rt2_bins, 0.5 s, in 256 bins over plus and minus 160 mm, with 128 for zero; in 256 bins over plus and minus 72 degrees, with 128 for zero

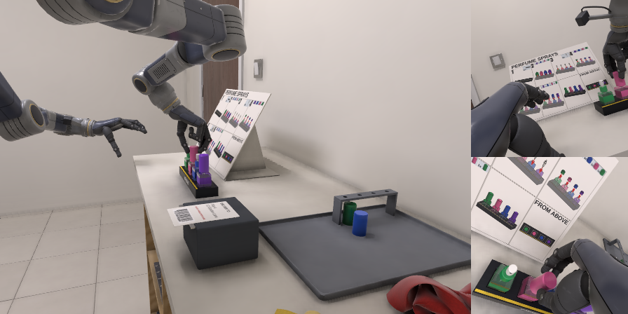R 554 -86 941, 3 -1 -100, 57 -82 3, 21, tips 16 29 124, 24 65 126, 5 65 125, -10 43 56, -22 42 51. L 604 199 929, 16 -73 -66, -57 48 -66, 96, tips 15 12 123, 21 -106 124, 4 -106 125, -13 -107 122, -28 -104 102. Base. Camera -263 -584 1149, 89 39 -24, 41 -91 1

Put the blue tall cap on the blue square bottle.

0 128 128 128 128 128 128 152 127 122 128 128 135 128 128 135 128 128 127 132 128 127 131 128 128 128 128 128 128 0 128 128 128 128 128 128 128 128 128 128 128 128 128 128 128 128 128 128
